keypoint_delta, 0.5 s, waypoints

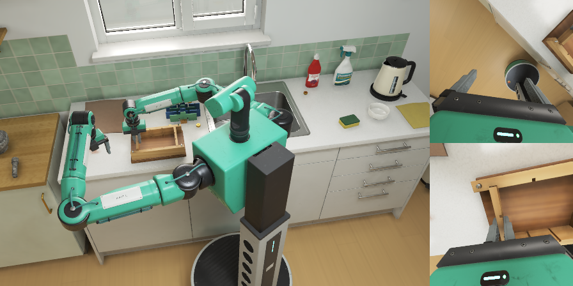R -423 1344 1407, 0 100 0, 99 0 16, 11. L -526 1152 1108, 0 100 0, 78 0 63, 110. Base. Camera 1408, -1 70 72, 100 2 0

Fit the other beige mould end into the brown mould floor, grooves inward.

R500515499512500503490500500 L500500500 B500500500
